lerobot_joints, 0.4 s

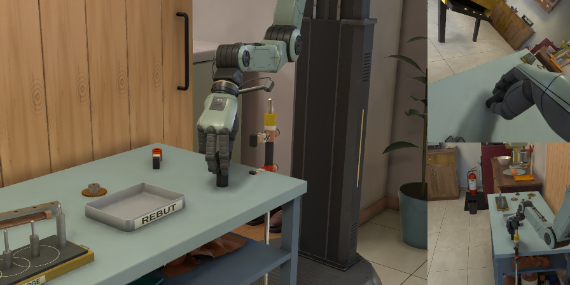R joints -14 20 76 5 -60 -9, 691 190 50, 0 0 -100, 93 37 0, 19, tips 20 35 148, 31 74 150, 8 74 150, -14 52 67. Torso joints 732. Camera 1701 1033 482, -73 -63 -28, -65 76 1
{"j1.pos": -14.1, "j2.pos": 20.3, "j3.pos": 76.1, "j4.pos": 5.2, "j5.pos": -59.8, "j6.pos": -8.8, "grip.pos": 17, "thumb_x.pos": 19.8, "thumb_y.pos": 35.5, "thumb_z.pos": 148.3, "index_x.pos": 31.3, "index_y.pos": 73.9, "index_z.pos": 149.6, "middle_x.pos": 7.8, "middle_y.pos": 73.9, "middle_z.pos": 149.5, "ring_x.pos": -14.2, "ring_y.pos": 52.1, "ring_z.pos": 67.5, "t1.pos": 732.2}

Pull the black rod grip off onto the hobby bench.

{"j1.pos": -14.1, "j2.pos": 20.3, "j3.pos": 75.8, "j4.pos": 5.2, "j5.pos": -59.6, "j6.pos": -8.8, "grip.pos": 18, "thumb_x.pos": 19.8, "thumb_y.pos": 34.5, "thumb_z.pos": 148.3, "index_x.pos": 31.2, "index_y.pos": 75.0, "index_z.pos": 149.6, "middle_x.pos": 7.8, "middle_y.pos": 75.0, "middle_z.pos": 149.5, "ring_x.pos": -14.3, "ring_y.pos": 52.1, "ring_z.pos": 67.5, "t1.pos": 732.0}
